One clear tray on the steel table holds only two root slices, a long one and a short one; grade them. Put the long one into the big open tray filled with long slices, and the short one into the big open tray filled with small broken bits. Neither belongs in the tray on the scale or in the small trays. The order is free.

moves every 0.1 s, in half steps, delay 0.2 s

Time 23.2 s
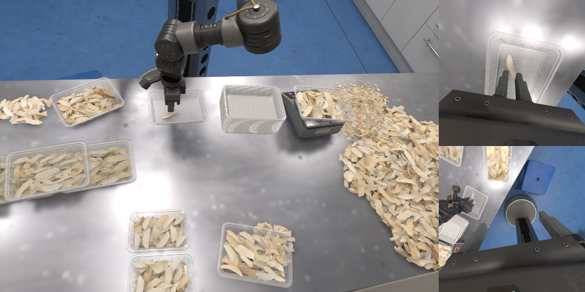C556 R438620464500600500417500556110e412538528 L491710420500600500482500598015e544613412

hold
hold
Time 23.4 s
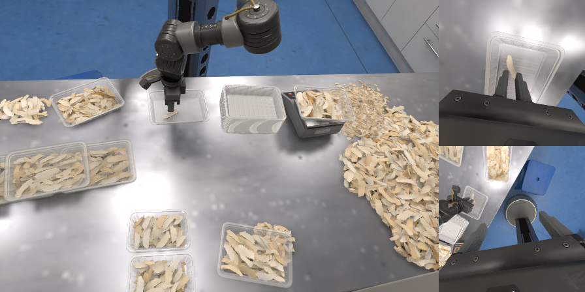C556 R438620464500600500417500556110e412538528 L491710420500600500482500598015e544613412

hold
hold
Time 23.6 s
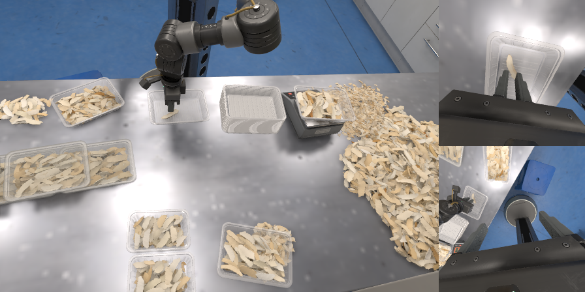C556 R438620464500600500417500556110e412538528 L491710420500600500482500598015e544613412

hold
hold
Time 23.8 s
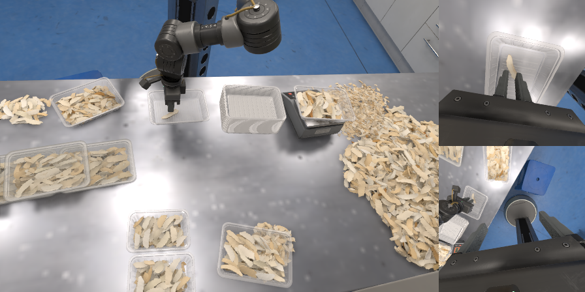C556 R438620464500600500417500556110e412538528 L491710420500600500482500598015e544613412

hold
hold
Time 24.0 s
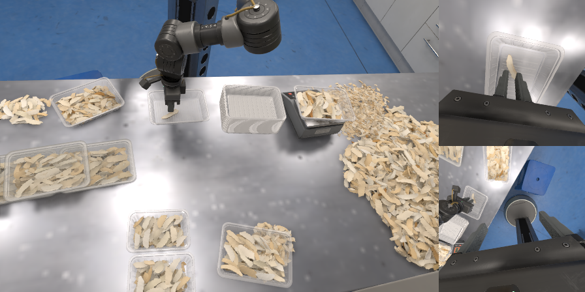C556 R438620464500600500417500556110e412538528 L491710420500600500482500598015e544613412

hold
hold
